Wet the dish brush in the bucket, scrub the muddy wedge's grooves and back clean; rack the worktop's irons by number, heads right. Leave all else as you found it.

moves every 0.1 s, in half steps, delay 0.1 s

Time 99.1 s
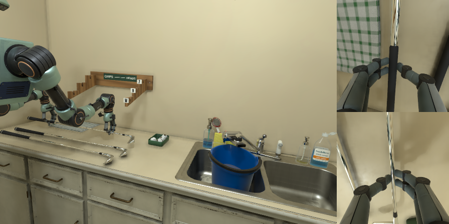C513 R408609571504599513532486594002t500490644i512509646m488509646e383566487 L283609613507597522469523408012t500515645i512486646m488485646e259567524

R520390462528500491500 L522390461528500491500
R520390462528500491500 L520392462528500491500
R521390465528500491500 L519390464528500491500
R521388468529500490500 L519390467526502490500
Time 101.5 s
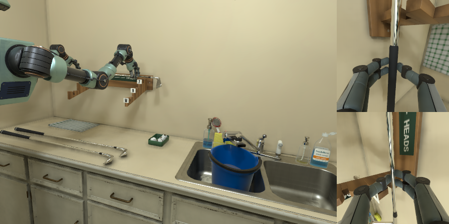C513 R443518615523571566523430567002t500490644i512509646m488509646e406519513 L318517657524565572479576438012t500515645i512486646m488486646e285525552

L499500502501500498500
hold
hold
hold
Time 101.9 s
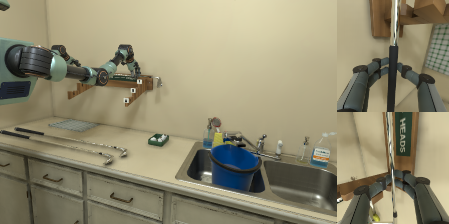C513 R444517617523571567523429567002t500490644i512509646m488509645e406516513 L319517659525564572479577439012t500515645i512486646m488486646e285523552

hold
hold
hold
hold
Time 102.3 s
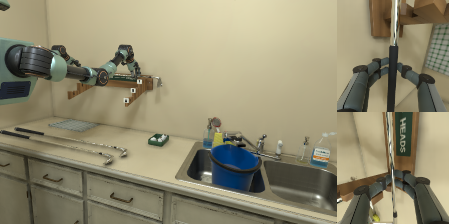C513 R444517618523571567523429567002t500490644i512509646m488509645e406516513 L319517659525564572479577439012t500515645i512486646m488486646e285523552

L497498495
Li500519492
hold
hold
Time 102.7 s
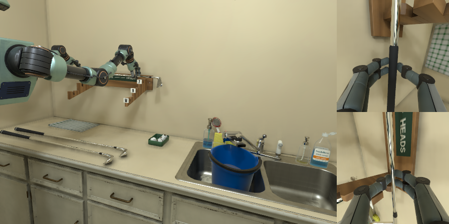C513 R444517617523571567523429567002t500490644i512509646m488509645e406516513 L319517659525564572479577439012t500515645i512486646m488486646e285524552

R497502495 L495504493
R494510492 L493512489
R494520492 L492520491
R494524492 L494524492
